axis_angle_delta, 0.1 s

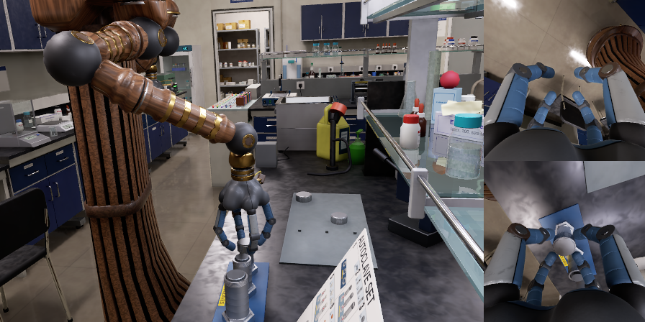R 349 -568 105, 0 -1 -100, 25 -97 1, 57, tips 0 -39 178, 38 0 178, 1 38 178, -38 0 178. L -56 635 284, 0 0 -100, 90 -43 0, 60, tips 0 40 179, 39 0 178, 0 -39 178, -39 0 178. Base. Camera 307 -1538 606, 4 96 -27, 100 -6 -4

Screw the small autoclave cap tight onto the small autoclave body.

right position: 0.1 0.1 1.3; rotation: -0.09 -0.01 -1.00 0.1; gripper: 6.5; thumb: 0.0 -0.3 0.0; index: 0.5 0.0 0.0; middle: 0.0 0.5 0.0; ring: -0.5 0.0 0.0
left position: 0.0 0.0 0.0; gripper: 5.9; thumb: 0.0 0.0 0.0; index: 0.0 0.0 0.0; middle: 0.0 0.0 0.0; ring: 0.0 0.0 0.0
base: 0.0 0.0 0.0
